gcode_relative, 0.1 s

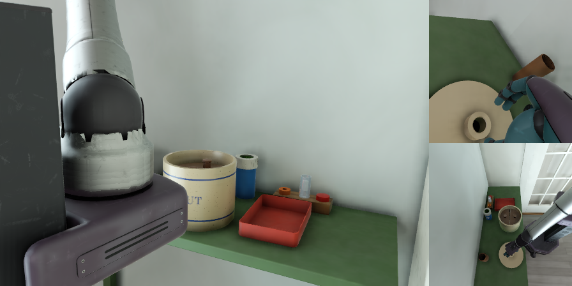R 433 443 99, 0 0 -100, 75 66 0, 50, tips 15 14 124, 24 79 125, 6 79 125, -10 40 66, -21 40 59. Base. Camera -278 -438 445, 79 57 -23, 59 -81 3

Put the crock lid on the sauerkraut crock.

G91 G1 X0.0 Y-0.1 Z-0.3 A0.0 B0.0 C0.0 S49.7
